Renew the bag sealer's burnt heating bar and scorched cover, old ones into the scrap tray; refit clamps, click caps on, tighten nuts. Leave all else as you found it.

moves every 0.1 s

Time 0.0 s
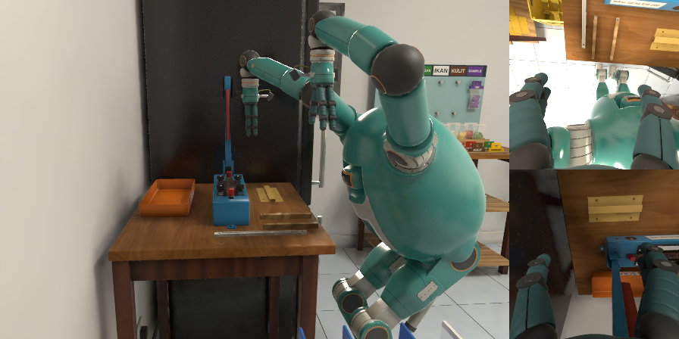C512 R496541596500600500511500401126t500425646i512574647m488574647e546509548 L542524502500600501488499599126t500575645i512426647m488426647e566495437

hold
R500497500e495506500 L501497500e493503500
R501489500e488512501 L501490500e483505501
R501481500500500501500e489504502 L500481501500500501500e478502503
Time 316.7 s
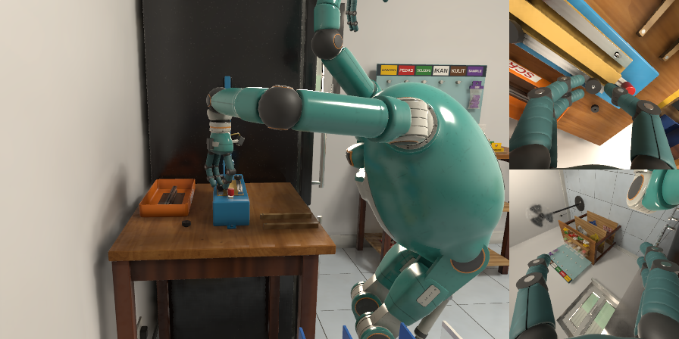C512 R596441604555571543427566483126t500425646i512574647m488574647e554471561 L476570522500600500567500426029t500524645i512478646m488477646e514514457

L495481496500462500500
L490482491500451500500e502488499
L484487485500446500500e503489497
L478493480500444500500
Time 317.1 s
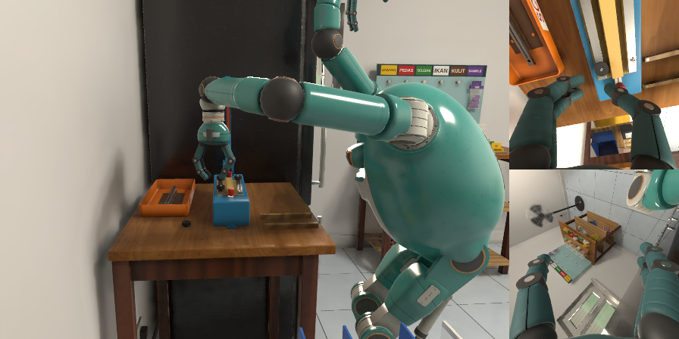C512 R596441604555572543427566483126t500425646i512574647m488574647e554471561 L470563517500600500599500489029t500524645i512478646m488477646e514509457

L475498478500444500500
L474501477499444501500
L475501477499444501500
L476502478500444501500
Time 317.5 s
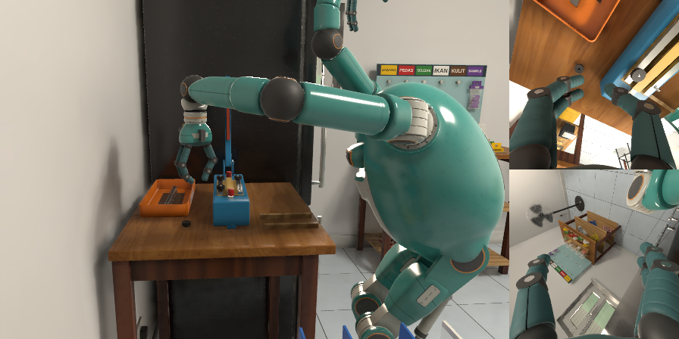C512 R596441604555571543427566483126t500425646i512574647m488574647e554471561 L460563507500600500575500567029t500524645i512478646m488477646e515509457

L479507480500444501500
L484514485499444501500e498503503
L490522491499444500500e499505502
L496529496500444500500e499508500
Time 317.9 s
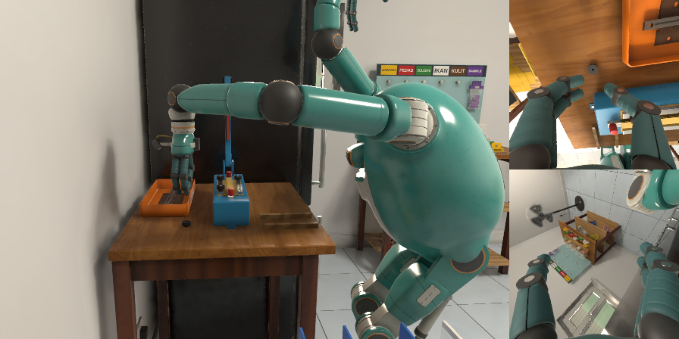C512 R596441604555571543427566483126t500425646i512574647m488574647e554471561 L454568502500600500511500599029t500524645i512478646m488477646e514511458

L499533499500445501500e499512498
L500533500500448501500
L500528500500455500500
L500519500500468500500
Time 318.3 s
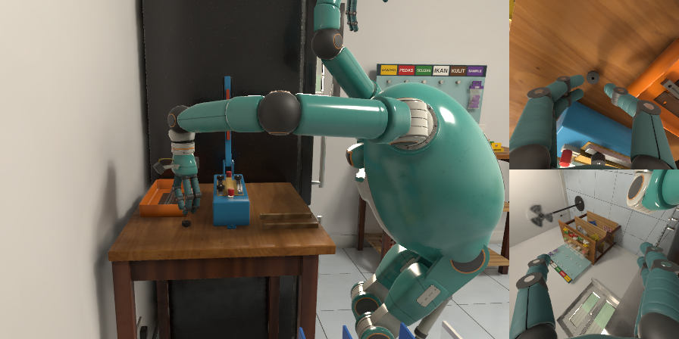C512 R596441604555572543427566483126t500425646i512574647m488574647e554471561 L453583501500600500435500576029t500523645i512478646m488477646e513516457

L500512501500480501500
L501506500500490500500
L500502499500496500500
hold
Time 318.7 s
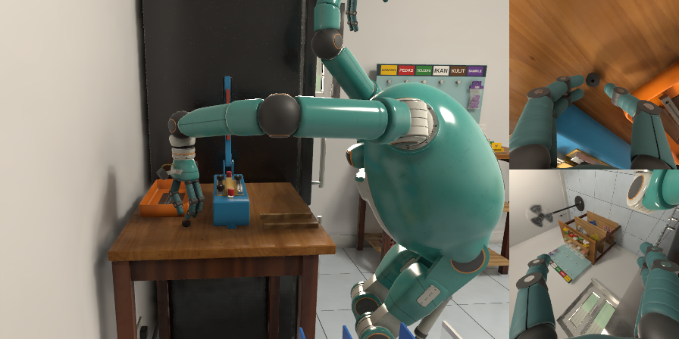C512 R596441604555572543427566483126t500425646i512574647m488574647e554471561 L453585501500600500425500567029t500523645i512478646m488477646e513518457

L500500500
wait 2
L500507500
L500514499t500496500i500503500m500503500
L500516499i500504500m500504500
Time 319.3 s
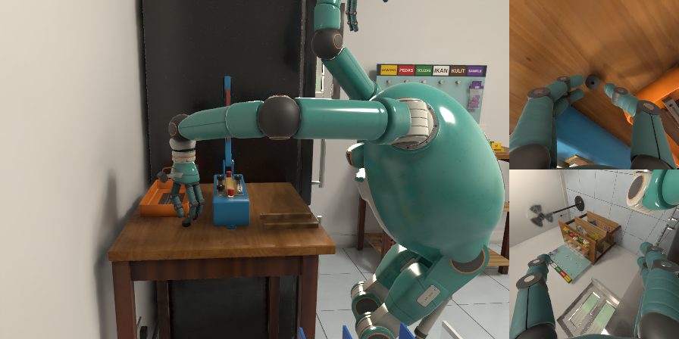C512 R596441604555571543427566483126t500425646i512574647m488574647e554471561 L453588501500600500426500567028t500523645i512478646m488477646e513519457

L500512499t500496500
L500507500t500496500i500504500m500504500
Lt500496500i500504500m500504500
Lt500496500i500504500
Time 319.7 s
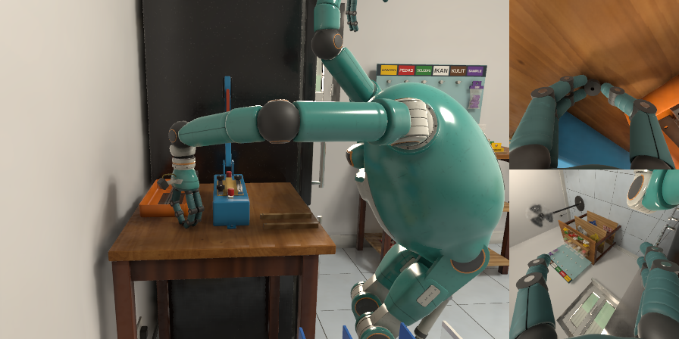C512 R596441604555571543427566483126t500425646i512574647m488574647e554471561 L453592501500600500425500567019t500518645i512482646m488482646e513521458

Lt500499500i500499500m500499500
Lt500494498i500503499m500503499
Lt500489495i500507497m500508497
Lt500486494i500511496m500512496
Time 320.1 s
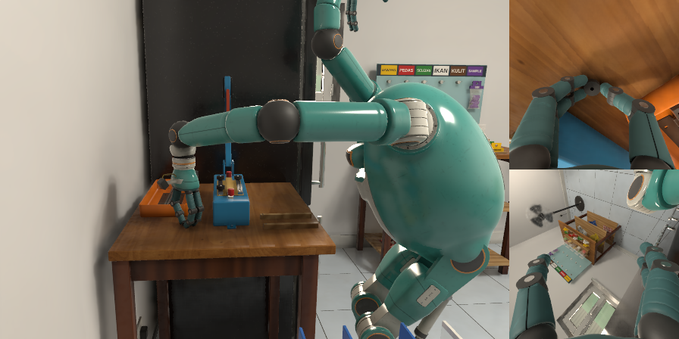C512 R596441604555571543427566483126t500425646i512574647m488574647e554471561 L453592501500600500426500567017t500516645i512483646m488482646e513521458

Lt500492497i500507498m500508498
L500497500499498500500i500508498m500508498
L500485500499487500500t500492497i500507498
L500469501500473500500
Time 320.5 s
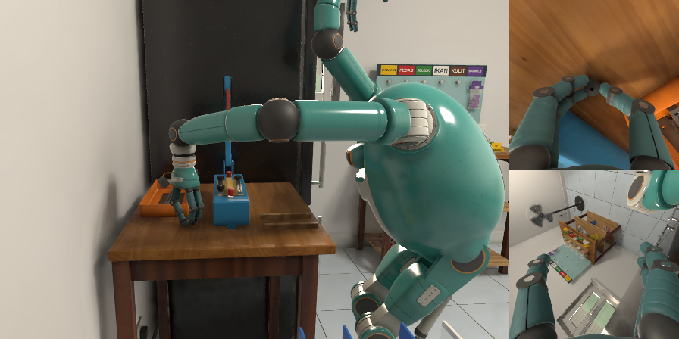C512 R596441604555571543427566483126t500425646i512574647m488574647e554471561 L453589501500600499420500561015t500516645i512484646m488483646e513520458

L500455500500461500500
L501447500500453500500t500491496m500508497
L506450504500449500500t500489496i500509497m500510497e504472500
L514458509500448500500t500488495i500510496m500511496e506474497
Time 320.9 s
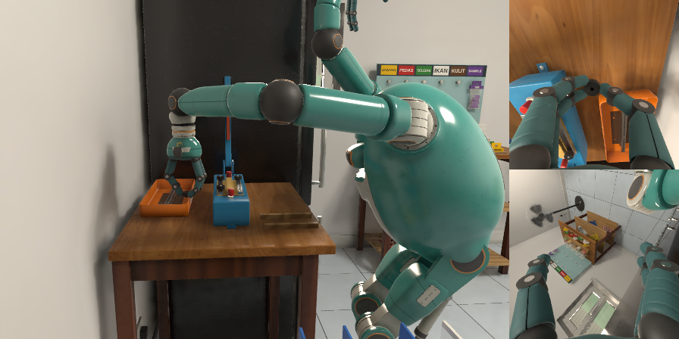C512 R596441604555571543427566483126t500425646i512574647m488574647e554471561 L454568502500600500400500500015t500516645i512484646m488483646e514509457

L526474516499450500500t500487495e507481493
L536489522499453500500e506487491
L541498525500454500500e507489492
L543498527500453500500e507483496
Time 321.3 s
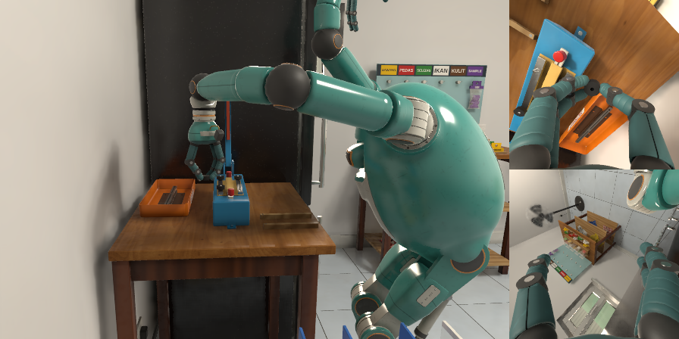C512 R596441604555571543427566483126t500425646i512574647m488574647e554471561 L468561511499600500424499435015t500515645i512485646m488483646e517502454

L544499526500454500500e507478500
L542498524500457500500e505481503
L534499519500464499500e503488503
L523500513501475499500
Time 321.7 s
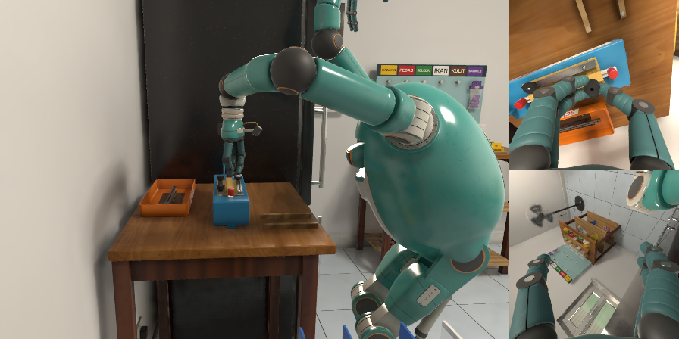C512 R596441604555571543427566483126t500425646i512574647m488574647e554471561 L486561521500600499476499403015t500515645i512485646m488483646e519495455

L513500508501485500500
L506500504500493500500
L502500502500497499500
hold
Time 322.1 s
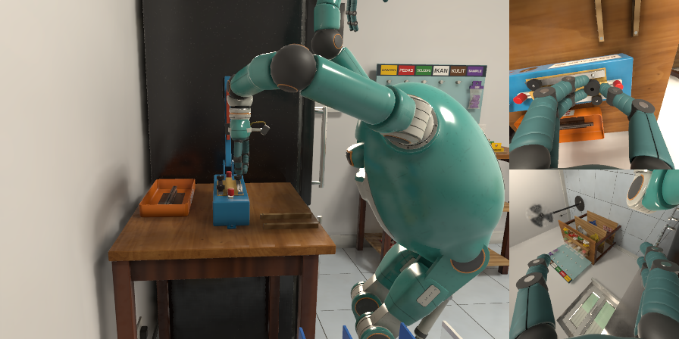C512 R596441604555571543427566483126t500425646i512574647m488574647e554471561 L489561523500600500490500400015t500515645i512485646m488483646e520494455

hold
hold
hold
hold
L500511499
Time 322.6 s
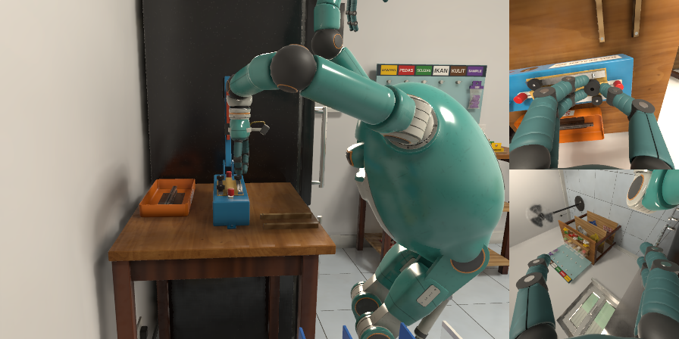C512 R596441604555572543427566483126t500425646i512574647m488574647e554471561 L489561523500600500491500400015t500515645i512485646m488483646e519494455

L501521499
L501521499
L500514500
L500507500
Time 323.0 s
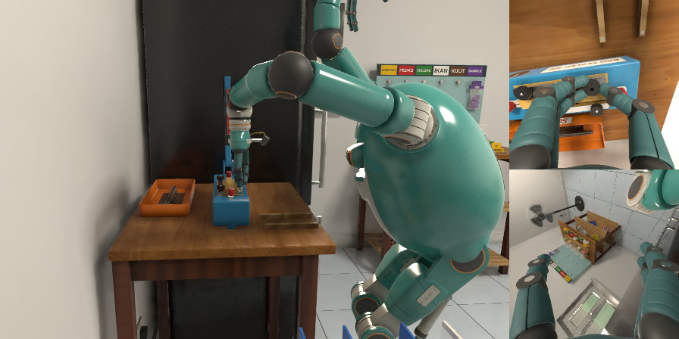C512 R596441604555571543427566483126t500425646i512574647m488574647e554471561 L490569523500600500491500400015t500515645i512485646m488483646e518497455

hold
hold
L500504500
L500508500500504500500
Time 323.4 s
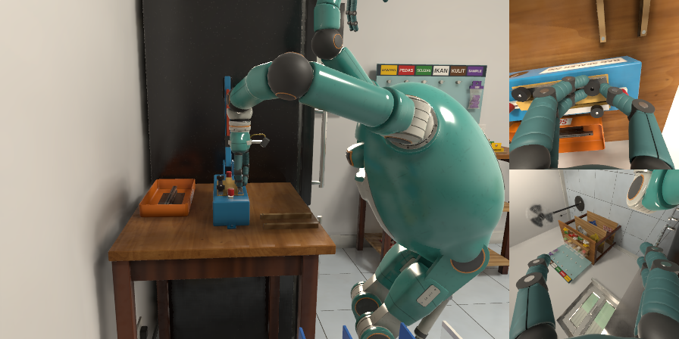C512 R596441604555572543427566483126t500425646i512574647m488574647e554471561 L490570523500600500490500400015t500515645i512485646m488483646e518498455

L499506500500524500500
L499502500500546500500
L499500500500557500500e499505499
L499500500500559500500
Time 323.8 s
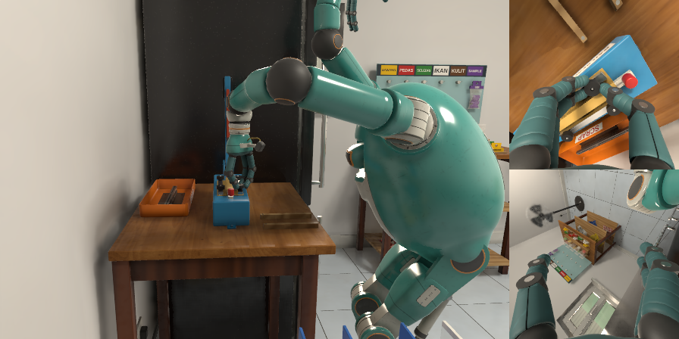C512 R596441604555571543427566483126t500425646i512574647m488574647e554471561 L489571523500600500439500421015t500516645i512485646m488483646e517500455

L499500500500558500500
L499500501500559500500e499503500
L499500501500559500500
L499500501500559500500
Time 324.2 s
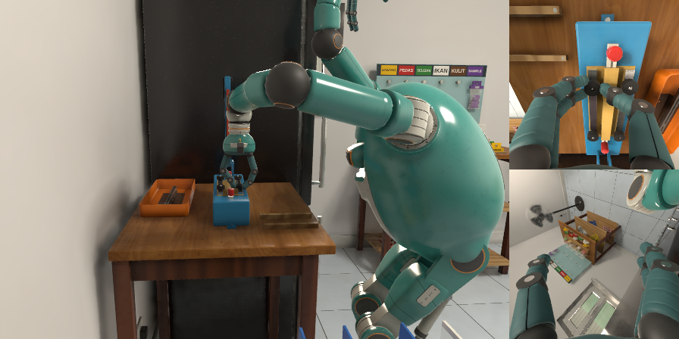C512 R596441604555572543427566483126t500425646i512574647m488574647e555471561 L489571523500600500400500506015t500516645i512485646m488483646e517502455

L499500501500559500500
L499500501500559500500
L500500501500559500500e499502501
L500500501500559500500
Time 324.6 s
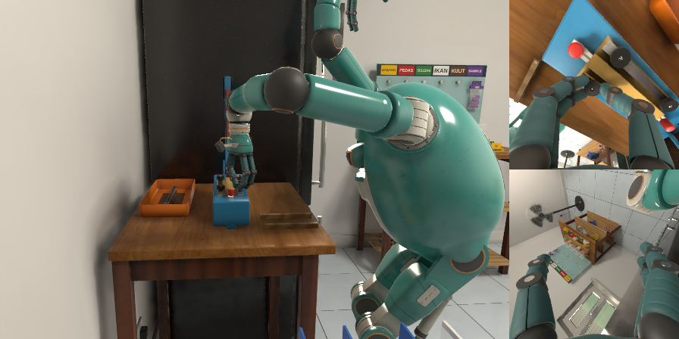C512 R596441604555571543427566483126t500425646i512574647m488574647e554471561 L489571524500600500441500581015t500516645i512485646m488483646e516505455

L500500501500559500500
L500500501500559499500
L501500501500559499500
L501500501500559500500e500502499
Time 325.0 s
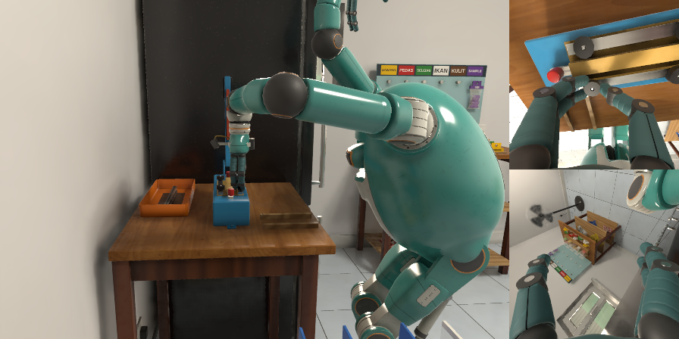C512 R596441604555572543427566483126t500425646i512574647m488574647e554471561 L489571524500600500524500597015t500516645i512485646m488483646e516507455

L501500501501559500500
L501500500501559500500
L501500500500559500500i500509497m500512496
L501500500500559500500e500502499
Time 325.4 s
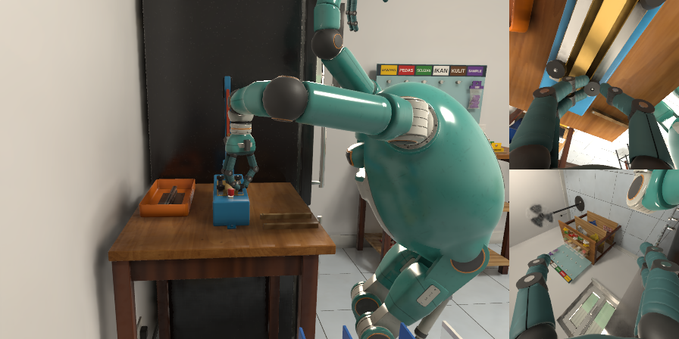C512 R596441604555571543427566483126t500425646i512574647m488574647e554471561 L490571524499600500589501545015t500516645i512485646m488483646e516509454

L501500500500559499500
L500500500500559499500
L500500500500559499500
L500500499500559500500t500490496i500506498m500509497e500502499
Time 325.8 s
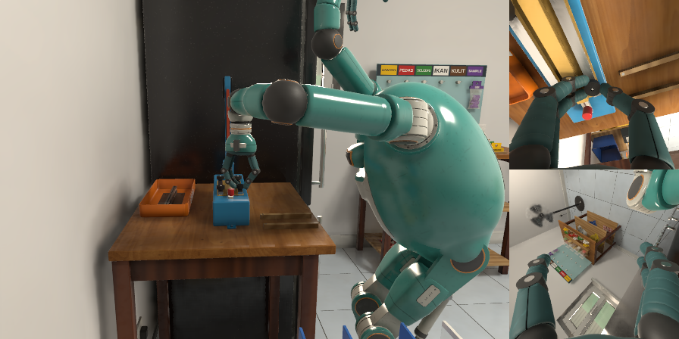C512 R596441604555571543427566483126t500425646i512574647m488574647e554471561 L490571523500600500592500460015t500516645i512485646m488483646e516511453

L500500499500559500500t500497499i500502499m500503499
L500500499500555499500t500501500i500499500m500499500
L500500500500535499500t500502500i500498500m500498500
Lt500503500i500497500m500497500
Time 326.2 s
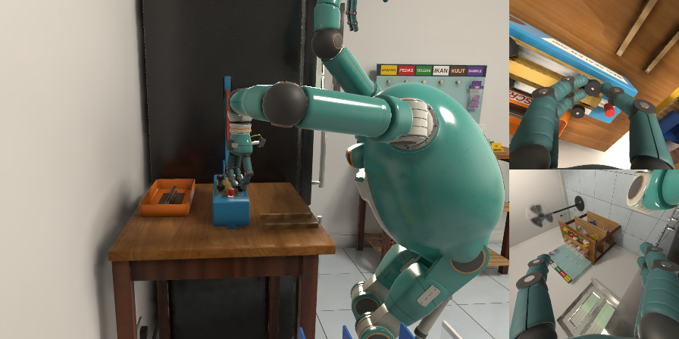C512 R596441604555572543427566483126t500425646i512574647m488574647e555471561 L490571523500600500550500414019t500518645i512483646m488482646e516512453

L500500500500502500500t500503500i500496500m500496500
Li500497500
L500500500500496500500t500502500m500499500
L500499500500475500500t500502500i500498500
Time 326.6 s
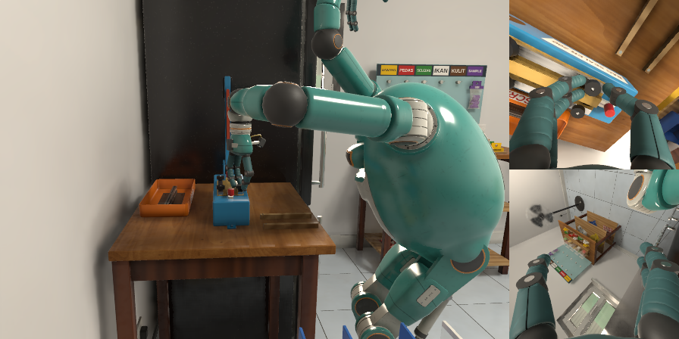C512 R596441604555572543427566483126t500425646i512574647m488574647e554471561 L490571523500600500555500417025t500521645i512480646m488479646e516512453

L499498501500453500500t500502500m500500501e501493500
L499498501500442500500i500498501
L499499501500440501500m500499500
L500500500500440501500
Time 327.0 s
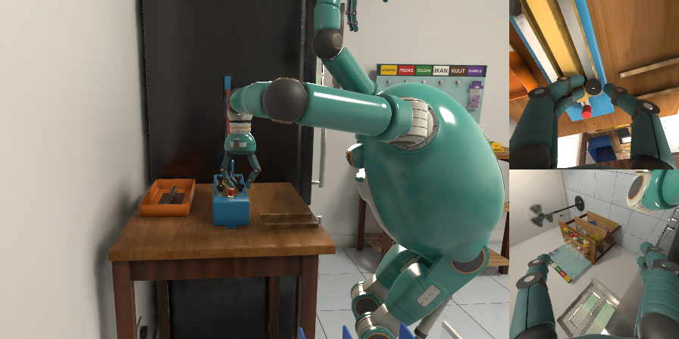C512 R596441604555571543427566483126t500425646i512574647m488574647e554471561 L490571523500600500599500486028t500523645i512478647m488478647e516510453

L500500500500440500500e501495500
L500500501500440500500
L500500501500440500500
L500501501500440500500e500495502
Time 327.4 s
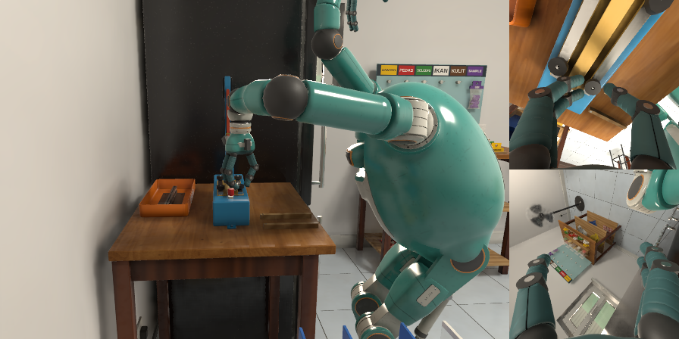C512 R596441604555571543427566483126t500425646i512574647m488574647e554471561 L490571524500600500573500568028t500523645i512478647m488478646e516508454

L499500500500439501500
L499499500500439501500
L499499500500440500500
L499500500500440500500e501493501
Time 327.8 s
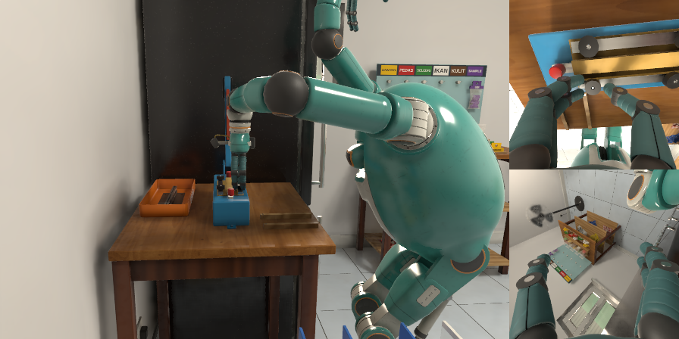C512 R596441604555572543427566483126t500425646i512574647m488574647e555471561 L489571524500600500493500600028t500523645i512478647m488478646e516506454

L500500500500440500500
L500500500500440500500
L499501499499440500500
L499500499499439500500e500494502
